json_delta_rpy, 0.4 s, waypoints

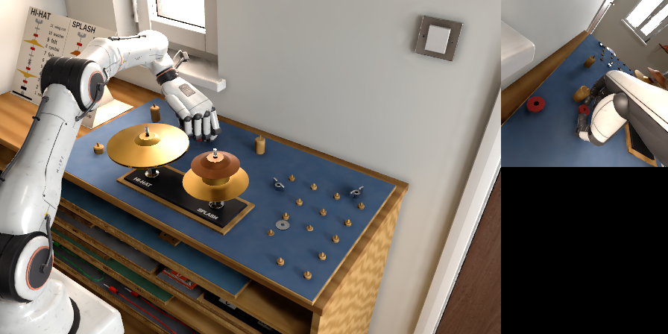R 727 135 9, 0 -3 -100, -3 -100 3, 11, tips 24 43 154, 25 88 156, 9 61 102, -14 57 91, -30 56 82. Base. Camera -180 -644 752, 68 45 -58, 56 -83 2

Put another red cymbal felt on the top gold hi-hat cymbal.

{"arm": {"position": {"x": 0.7, "y": -0.1, "z": 3.1}, "grip": 0.00, "thumb": {"thumb_x": 0.8, "thumb_y": 3.7, "thumb_z": -0.5}, "index": {"index_x": 0.6, "index_y": -3.7, "index_z": -0.6}, "middle": {"middle_x": 0.0, "middle_y": 0.0, "middle_z": -6.9}, "ring": {"ring_x": 0.1, "ring_y": 1.0, "ring_z": -6.1}, "little": {"little_x": 0.3, "little_y": 1.8, "little_z": -5.0}}, "base": {"forward": 0.0, "left": -0.1, "turn_left": 0.0}}
